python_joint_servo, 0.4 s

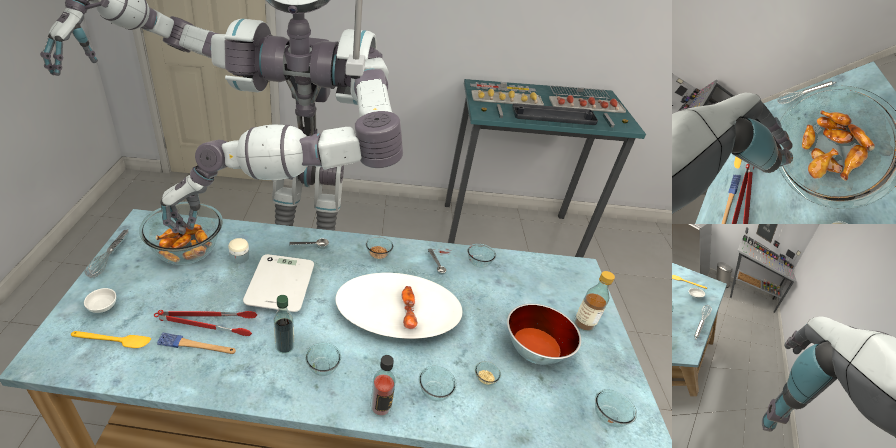R joints 111 131 -67 116 94 -86 5, 192 -740 449, 1 0 -100, 94 -34 1, 119, tips 21 -14 152, 30 130 154, 6 130 155. L joints 99 19 -101 106 66 -49 33, 572 -197 159, 2 4 -100, -46 89 2, 1, tips 22 -46 153, 30 -65 155, 6 -69 154. Torso joints 561. Base. Camera 1605 468 1060, -78 -16 -61, -22 97 3
right.servo_j([1.937, 2.284, -1.162, 2.023, 1.649, -1.493, 0.079])
right.gripper.move(0.119)
right.move_thumb(0.021, -0.014, 0.152)
right.move_index(0.030, 0.130, 0.154)
right.move_middle(0.006, 0.130, 0.155)
left.servo_j([1.721, 0.340, -1.760, 1.852, 1.155, -0.854, 0.575])
left.gripper.move(0.001)
left.move_thumb(0.022, -0.046, 0.153)
left.move_index(0.030, -0.065, 0.155)
left.move_middle(0.006, -0.069, 0.154)
torso.move(0.561)
base.move(0.000, 0.000, 0.000)

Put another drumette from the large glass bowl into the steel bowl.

left.servo_j([1.683, 0.252, -1.729, 1.788, 1.037, -0.933, 0.814])
left.gripper.move(0.034)
left.move_thumb(0.021, -0.030, 0.153)
left.move_index(0.030, -0.086, 0.155)
left.move_middle(0.006, -0.087, 0.154)
